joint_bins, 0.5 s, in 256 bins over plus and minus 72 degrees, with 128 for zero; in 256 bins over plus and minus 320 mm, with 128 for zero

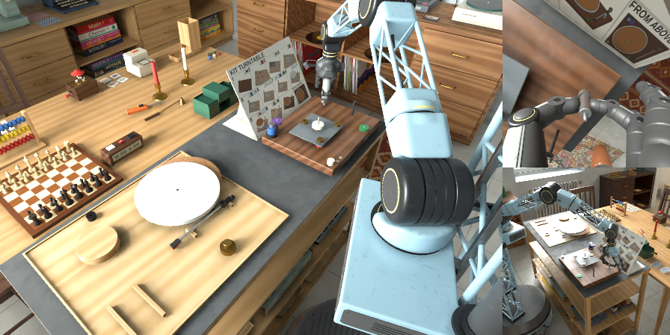R joints 71 60 5 65 -5 56 14, 375 -795 911, 0 0 -100, 19 -98 0, 12, tips 0 -21 157, 30 95 176, 0 14 160, -30 96 176. Torso joints 558. Base. Camera 215 576 1709, 26 -70 -67, -94 -34 -1

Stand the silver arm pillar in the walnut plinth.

128 129 128 127 128 127 128 0 128 128 128 128 128 128 128 128 128 128 128 128 128 128 128 128
